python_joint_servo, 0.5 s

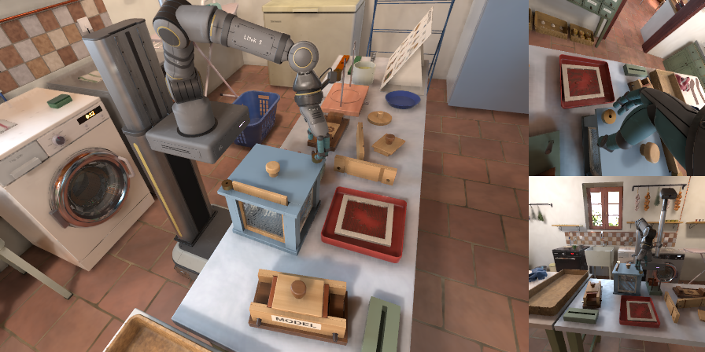R joints 48 33 52 89 -46 62 66, 529 -101 220, -18 22 -96, 62 -73 -29, 53, tips 12 8 105, 21 76 105, 5 71 106. Torso joints 571. Base. Camera 692 -670 659, -37 64 -67, 90 42 -10
arm.servo_j([0.837, 0.569, 0.903, 1.554, -0.805, 1.078, 1.151])
arm.gripper.move(0.053)
arm.move_thumb(0.012, 0.008, 0.105)
arm.move_index(0.021, 0.076, 0.105)
arm.move_middle(0.005, 0.071, 0.106)
torso.move(0.571)
base.move(0.000, 0.000, 0.000)

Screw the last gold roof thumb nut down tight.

arm.servo_j([0.726, 0.453, 0.756, 1.806, -1.137, 0.822, 1.523])
arm.gripper.move(0.050)
arm.move_thumb(0.012, 0.007, 0.105)
arm.move_index(0.020, 0.072, 0.106)
arm.move_middle(0.006, 0.071, 0.106)
